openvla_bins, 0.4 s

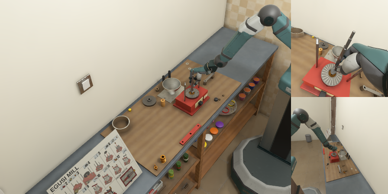R 286 -80 1748, -22 84 50, -71 -49 51, 0, tips 15 34 124, 16 54 126, 6 40 64. Base. Camera 1378, -8 -70 -71

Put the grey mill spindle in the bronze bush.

129 134 133 128 128 128 0 128 128 128 128 128 128 128 128 128 128 128 128
